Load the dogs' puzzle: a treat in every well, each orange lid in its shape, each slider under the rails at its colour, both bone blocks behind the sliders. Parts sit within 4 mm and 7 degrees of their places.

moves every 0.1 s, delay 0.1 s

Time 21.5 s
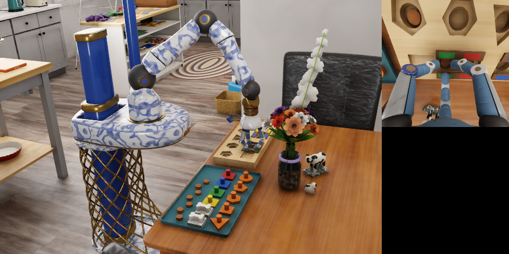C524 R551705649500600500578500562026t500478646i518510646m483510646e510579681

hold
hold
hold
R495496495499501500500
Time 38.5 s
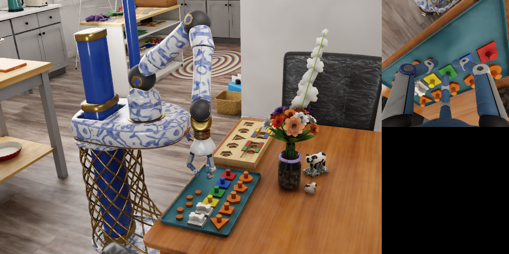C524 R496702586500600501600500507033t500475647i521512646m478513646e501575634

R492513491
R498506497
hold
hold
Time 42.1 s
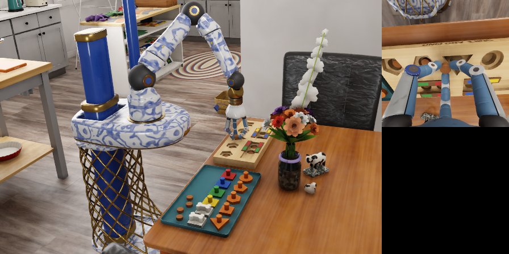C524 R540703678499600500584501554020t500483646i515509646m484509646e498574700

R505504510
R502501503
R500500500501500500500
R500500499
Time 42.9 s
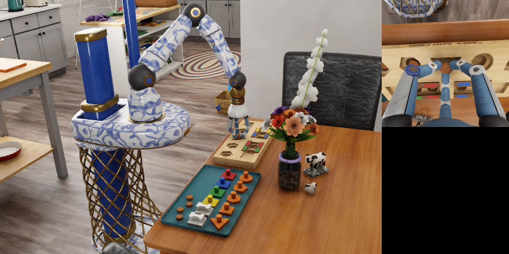C524 R541705681500600500584500555020t500483646i516509646m484510646e499576701

Rt500498500i501501500m498501500
Rt500497500i502501500m498501500
Rt500497500i503501500m497502500
R500499500t500493500i505503500m495503500
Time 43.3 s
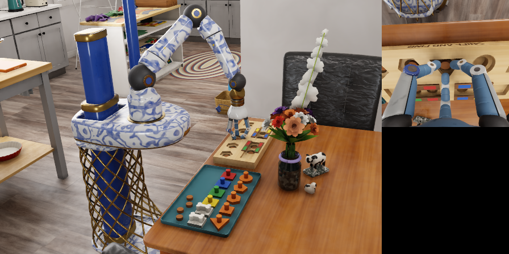C524 R541706681500600500584500555024t500480647i517510646m482510646e500576701

Ri505503500m496502500
hold
hold
hold
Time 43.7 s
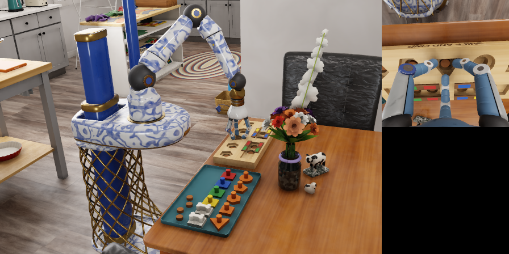C524 R541706681500600500584500555035t500474647i522513646m478513646e500576701

R496493494
R491488485t500501500
R482487467t500504499i495497499m505497499e495485481
R475490452t500501500i500499500m500500501e498484470
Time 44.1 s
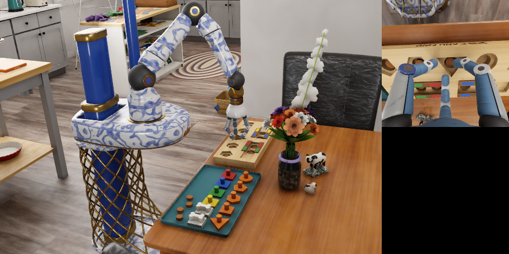C524 R539703677500600500583500555035t500474647i522513646m478513646e498573699

R470494443e501484461
R468497441m498501501e502487456
R467499441e502490454
R467500441499500500500i500501500e500493453
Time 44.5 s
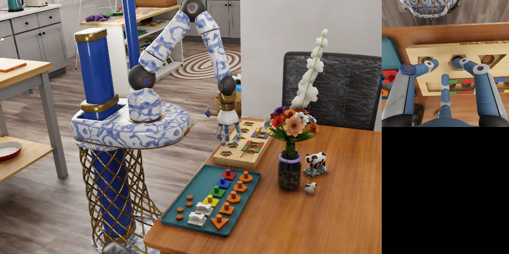C524 R527701653500600501584499555033t500475646i522512646m479512647e499567683

R467500441e499496454
R467500440e497498454
R468500440e496500454
R467500440e494502455
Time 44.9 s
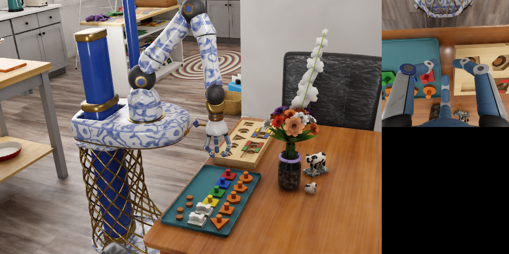C524 R513701628500600500583499555034t500475646i521513646m478512647e499565663

R467500441e493504458
R468500441e492507460
R468501441e492509460
R467502441e492511460
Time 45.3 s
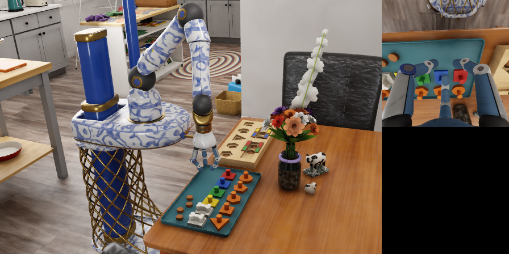C524 R498701600500600501583500555034t500475646i521513646m478512647e495567640

R468504442e492514460
R470507445e491517461
R478510459e493517469
R486511474e496514478
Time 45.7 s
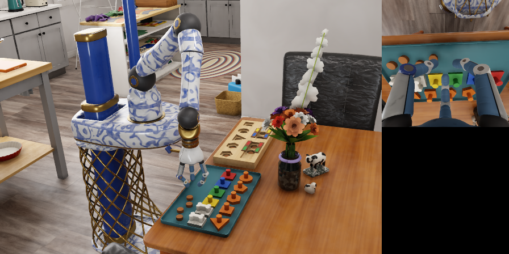C524 R487703579500600501584500555034t500475646i521513646m478512647e493572627

R494508489e499508489
Re500502497
hold
hold
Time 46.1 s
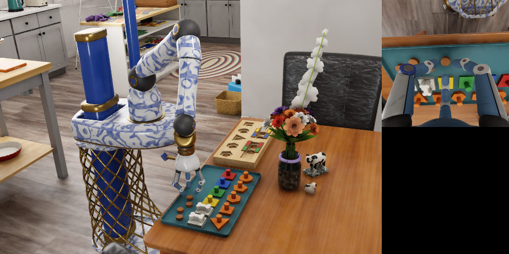C524 R485706575499600500583500555034t500475646i521513646m478512647e492576621

hold
hold
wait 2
R500508501
R500517501500500499500t500503500i498499500m503498499
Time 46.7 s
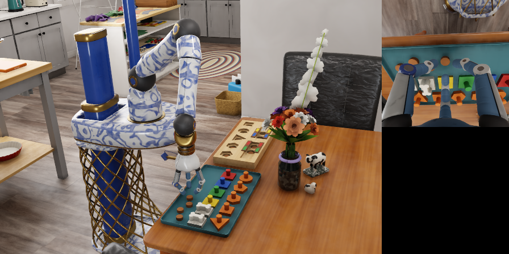C524 R485707575500600500583500555034t500475646i521513646m478512647e492577620

R500519500t500505500i496498500m505497499
R499516500
R500509500t500505500i496498500m504498500
Ri496497500
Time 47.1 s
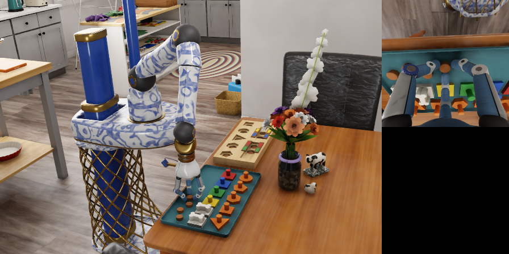C524 R485713575500600500583500555024t500480646i518511646m483510646e492580616

Rt500502499i497498499m503498499
Rt500503499i497498499m504498499
R501498500
R502489502e504494510
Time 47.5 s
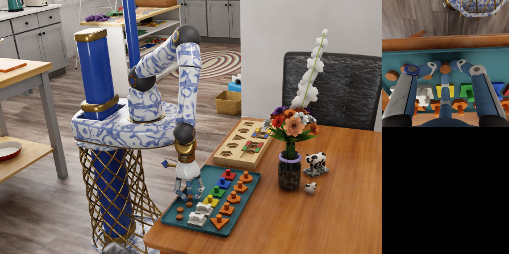C524 R485713575500600500583500555020t500482646i516509646m485509646e492580616

R506479508500499500500
R518474523
R529474538500498501500
R538481549
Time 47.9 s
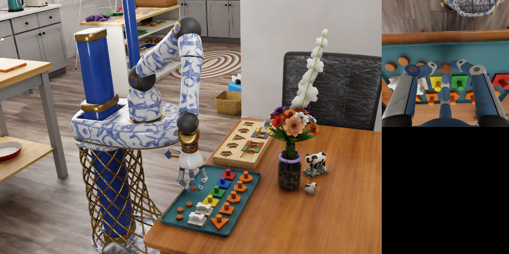C524 R492704584500600500583500556020t500482646i516509646m485509647e494572628

R542488554501498500500e515486547
R542495554501497500500e515492545
R543499555501497500500e514496543
R543500555500497500500e512498543
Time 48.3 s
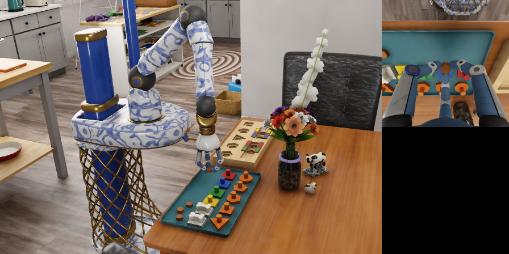C524 R507701603500600500581500559020t500482646i516509646m485509647e498568643

R543500555500497500500e512500544
R542500555501497500500e510502544
R542500554501497500500e508505543
R542500554501497500500e507507543
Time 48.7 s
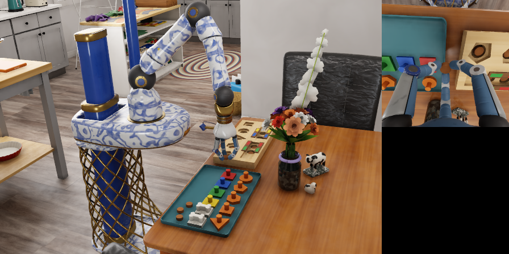C524 R527701630500600500578501563020t500482646i516509646m485509647e503569667

R542500555501497499500e506508542
R543500555501497499500
R543500554500497500500
R543500554500497500500
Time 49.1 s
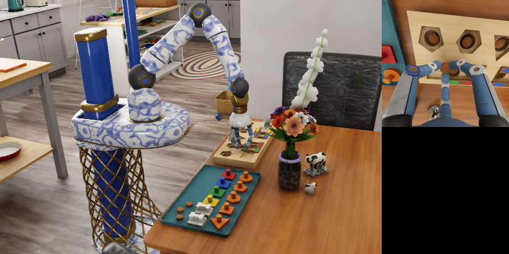C524 R544701652500600500575501566020t500482646i516509646m485509647e505574685

R543501555e503518535
R542502554501498499500e504522532
R539504550501498499500m502497498e505523527
R530506539
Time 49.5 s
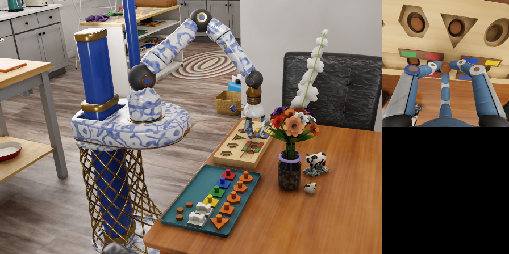C524 R561702675500600500573501568020t500482646i516509646m485509647e506583698

R520507526501499499500
R510505511
R504502503
R500500499500500500500
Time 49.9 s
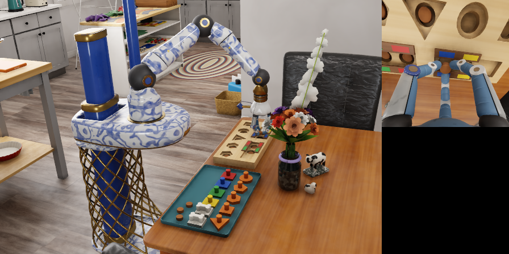C524 R566704683500600500573500569020t500482646i516509646m484509646e508587701

hold
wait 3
Rm503499499
R500500499
hold
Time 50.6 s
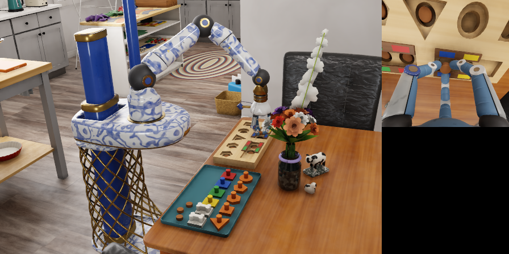C524 R566704682500600500573500569020t500482646i516509646m485509646e508587701

hold
hold
R500501500t500501500i499499500m501499500
R500503499t500499500i499500500m500499500
R500503499i501501500m499500500
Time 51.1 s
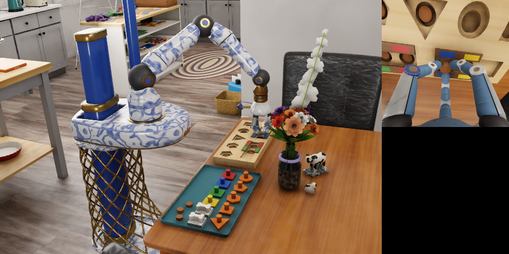C524 R566704682500600500573500569020t500482646i516509646m484509646e508587701

Rt500498500i502501500m499501500
Rt500498500i503501500m498502500
R500499500t500497500i503502500m497502500
Rt500494500i504503500m495503500
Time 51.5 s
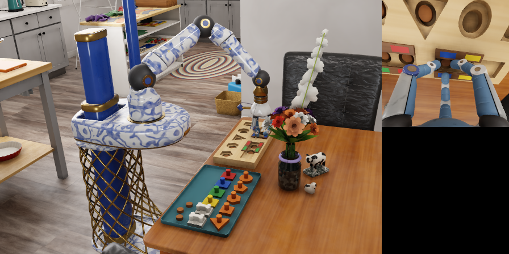C524 R566705682500600500573500569025t500480647i518510646m483510646e509588701

R500499500i504502500
hold
Rm498501500
R499499499
R495496493500501500500
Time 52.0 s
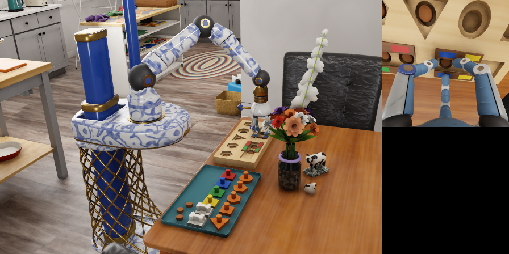C524 R566705682500600500573500569035t500474647i522513646m478513646e508587701

R489492485500502500500t500501500i499500500
R478492470500506500500m500499500
R469495457500510500500e495482482
R464497449500513500500e496483478
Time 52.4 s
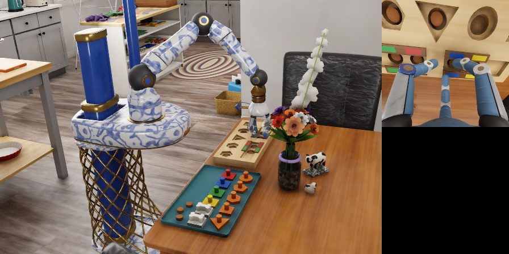C524 R560702673500600500577500564034t500475646i522513646m478513646e507581696

R462498448500514500500e498484475
R462499447500515501500
R462500447499516501500
R462500447499517501500
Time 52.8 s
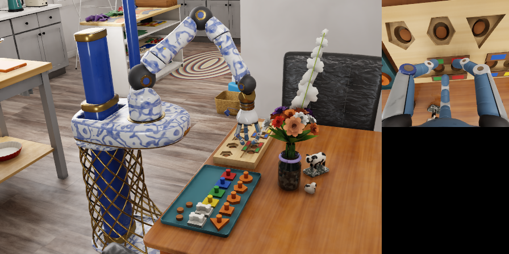C524 R545702651500600501588499547034t500475646i521513646m478512646e506575683

R461500447500518500500e500494467
R462500446500518500500
R462500447500518501500
R462500447500519501500
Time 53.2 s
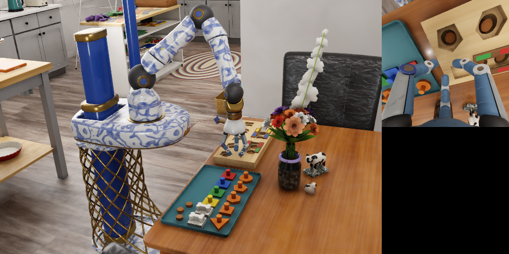C524 R531702631501600501596499526034t500475646i521513646m478512646e507573672

R463500447499519501500e500503465
R462500447499518501500e500505465
R461500447500518500500e499507463
R462500447500518500500
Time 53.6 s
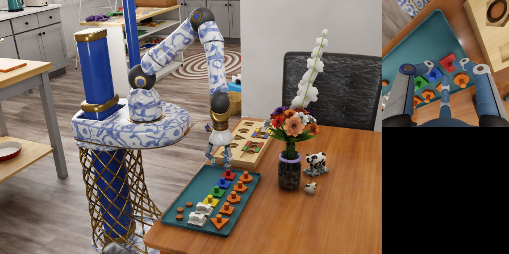C524 R516702609500600500600500500034t500475646i521513646m478512646e507573656

R462500447499517500500
R462500446499516500500
R463501447500515500500e494516461
R463504448500514501500e495520461
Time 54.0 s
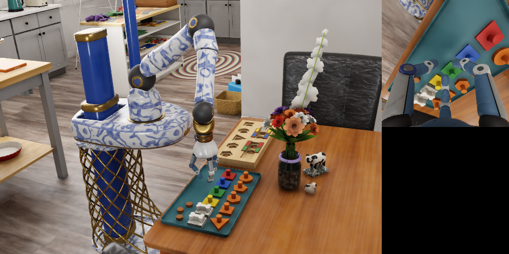C524 R498702583501600501596500472034t500475646i521513646m478512646e504579635

R466506452499512500500e493520463
R473509464499510500500
R483510477499507500500
R493507490
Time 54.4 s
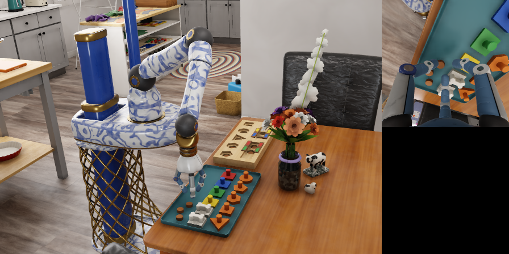C524 R486705566500600501590500457034t500475646i521513646m478512646e502587622

hold
hold
hold
hold
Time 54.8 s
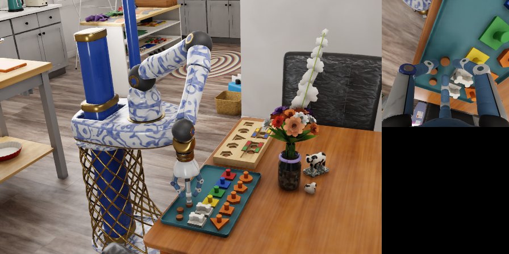C524 R485706564500600500590500456034t500475646i521513646m478512646e502587621

hold
R500508500
R500516500t500502500i498499500m502499500
R500518500t500505500i496498500m504498500
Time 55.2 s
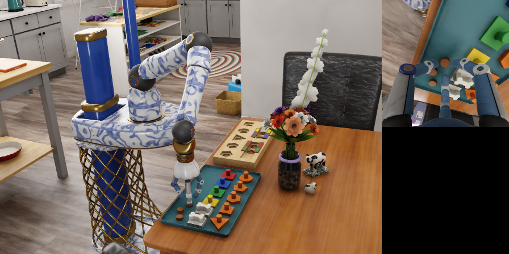C524 R485709564500600500590500456033t500476646i521512646m478512646e502589620

R501515500
R500509500t500505500i496497500m504498500
Ri497498500m504498500
Rt500502499i497498499m503499499
